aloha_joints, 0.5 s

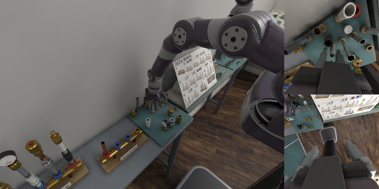R joints -13 3 15 128 0 34 14, 327 -125 383, 0 0 -100, 0 -100 0, 94. L joints -9 74 18 62 0 25 -31, 513 117 63, 0 0 -100, -64 -77 0, 30. Torso joints 941. Base. Camera 124 585 677, 54 -53 -65, -69 -72 1
[-0.157, 1.292, 0.321, 1.086, 0.000, 0.442, -0.541, 0.32, -0.236, 0.060, 0.265, 2.227, -0.001, 0.590, 0.236, 1.00, 0.941, 0.000, 0.000, 0.000]

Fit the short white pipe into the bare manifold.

[-0.158, 1.293, 0.320, 1.085, 0.000, 0.444, -0.541, 0.00, -0.235, 0.060, 0.265, 2.226, -0.001, 0.591, 0.236, 1.00, 0.941, 0.000, 0.000, 0.000]
